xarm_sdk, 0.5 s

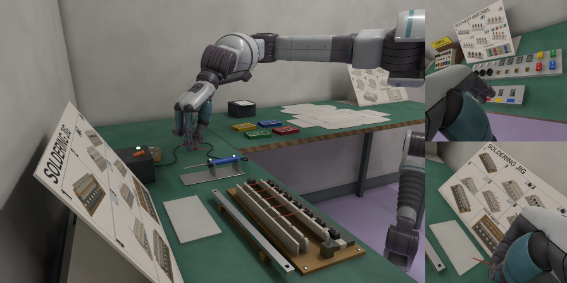R 666 -645 931, 18 0 -98, 98 -13 17, 0, tips 21 49 153, 25 68 155, 9 54 89. L 718 -23 1034, 0 0 -100, -100 0 0, 119, tips 22 14 152, 30 -130 154, 6 -130 154. Camera 1232 -228 1174, -80 -50 -32, -52 85 -3
right.set_servo_cartesian([666.3, -645.2, 931.1, 170.0, -1.2, 82.5])
right.set_gripper_position(0)
right.move_thumb(21.2, 49.0, 152.9)
right.move_index(24.7, 68.3, 154.9)
right.move_middle(8.5, 54.3, 88.9)
left.set_servo_cartesian([718.2, -22.6, 1033.7, 180.0, 0.0, -90.0])
left.set_gripper_position(850)
left.move_thumb(21.5, 13.5, 151.9)
left.move_index(29.9, -129.7, 153.6)
left.move_middle(5.8, -130.2, 154.5)

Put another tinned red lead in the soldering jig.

right.set_servo_cartesian([692.4, -522.0, 925.0, 170.3, -1.7, 102.1])
right.set_gripper_position(4)
right.move_thumb(21.4, 50.7, 152.4)
right.move_index(24.9, 67.0, 154.2)
left.set_servo_cartesian([718.1, -22.5, 1033.3, 180.0, 0.1, -90.0])
